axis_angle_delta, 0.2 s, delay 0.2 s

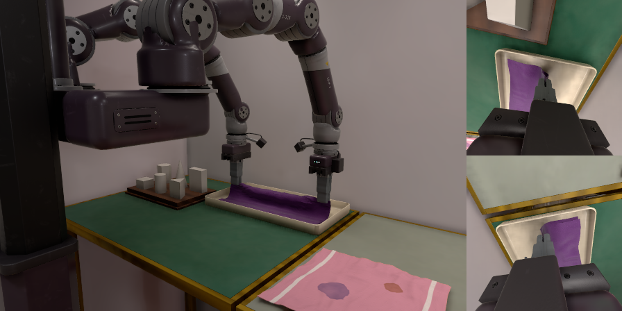R 530 -240 65, -1 0 -100, -100 -1 1, 2. L 520 62 65, -2 0 -100, 100 2 -2, 2. Base. Camera -338 -641 361, 75 63 -19, 64 -77 0

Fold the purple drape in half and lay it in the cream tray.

right position: 2.9 0.2 -2.7; rotation: 0.28 -0.96 -0.01 0.5; gripper: 0.0
left position: 2.9 -0.2 -2.8; rotation: -0.32 -0.95 -0.07 0.4; gripper: 0.0
base: 0.0 0.0 0.0
